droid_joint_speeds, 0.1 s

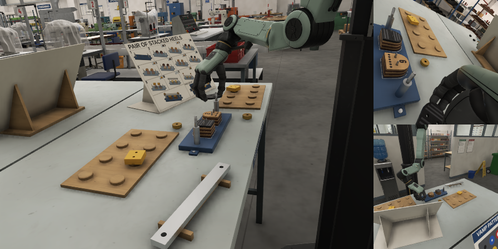R joints 99 15 80 37 -95 -87, 129 -480 68, -1 1 -100, 99 -14 -1, 48, tips 20 22 149, 31 90 150, 8 90 150, -14 50 71. Torso joints 829. Base. Camera 748 337 368, -48 -79 -38, -84 54 -7

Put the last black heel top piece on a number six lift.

[-0.50, -0.49, 0.88, -0.29, 0.56, 1.37, 0.71, 0.000, 0.000, 0.000, 0.000, 0.000, 0.000, 0.000, 0.000, 0.000, 0.000, 0.000, 0.000, 0.000, 0.000, 0.000, 0.00]
